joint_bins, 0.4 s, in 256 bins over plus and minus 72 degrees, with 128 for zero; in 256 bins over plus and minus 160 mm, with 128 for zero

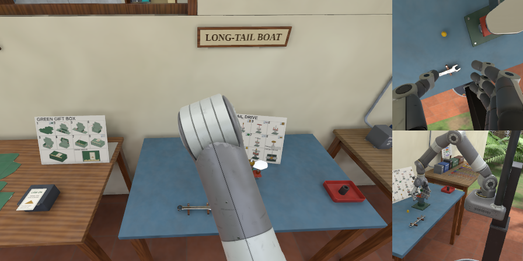R joints -32 38 -35 108 13 50 84, 572 24 176, -2 -5 -100, -41 -91 6, 73, tips 0 -56 176, 30 39 178, 0 41 178, -30 42 178. Torso joints 807. Base. Camera 26 154 928, 78 -2 -63, -3 -100 0

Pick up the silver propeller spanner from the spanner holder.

135 126 145 134 122 113 90 72 128 138 128 128 122 128 128 122 128 128 122 128 128 128 128 128
